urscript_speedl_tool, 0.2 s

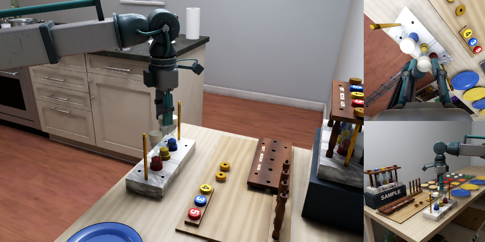R -41 328 710, 1 100 0, 44 0 -90, 32. Base. Camera 488, 1 43 90, 100 -1 0

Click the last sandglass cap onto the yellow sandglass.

speedl(in_tool([-0.003, -0.002, -0.003, 0.00, 0.00, 0.00]), a=5)
rq_move(202)
set_base([0.000, 0.000, 0.00])
